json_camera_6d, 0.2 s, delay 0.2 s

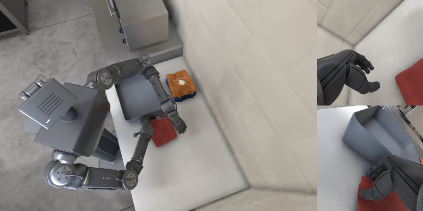R -97 145 1243, 6 42 90, -25 -87 42, 36, tips 12 15 104, 18 64 106, 4 63 106, -11 64 102, -23 65 92. L 122 148 1103, 16 38 91, -56 -73 40, 29, tips 13 -19 104, 18 -61 105, 3 -60 105, -11 -61 102, -23 -62 91. Base. Camera 1208, -5 -40 -92
{"right": {"position": [-0.097, 0.145, 1.243], "rotation": [-0.967, 0.250, -0.050, -0.247, -0.872, 0.423], "gripper": 0.036, "thumb": [0.012, 0.015, 0.104], "index": [0.018, 0.064, 0.106], "middle": [0.004, 0.063, 0.106], "ring": [-0.011, 0.064, 0.102], "little": [-0.023, 0.065, 0.092]}, "left": {"position": [0.122, 0.148, 1.103], "rotation": [-0.814, 0.572, -0.098, -0.559, -0.727, 0.398], "gripper": 0.029, "thumb": [0.013, -0.019, 0.104], "index": [0.018, -0.061, 0.105], "middle": [0.003, -0.060, 0.105], "ring": [-0.011, -0.061, 0.102], "little": [-0.023, -0.062, 0.091]}, "base": [0.000, 0.000, 0.000]}

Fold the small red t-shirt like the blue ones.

{"right": {"position": [-0.096, 0.147, 1.247], "rotation": [-0.966, 0.253, -0.052, -0.252, -0.871, 0.421], "gripper": 0.036, "thumb": [0.012, 0.015, 0.104], "index": [0.018, 0.064, 0.106], "middle": [0.004, 0.063, 0.106], "ring": [-0.010, 0.064, 0.102], "little": [-0.023, 0.064, 0.092]}, "left": {"position": [0.122, 0.148, 1.103], "rotation": [-0.814, 0.572, -0.098, -0.559, -0.727, 0.398], "gripper": 0.029, "thumb": [0.013, -0.019, 0.104], "index": [0.017, -0.061, 0.105], "middle": [0.003, -0.060, 0.105], "ring": [-0.010, -0.060, 0.102], "little": [-0.024, -0.062, 0.092]}, "base": [0.000, 0.000, 0.000]}
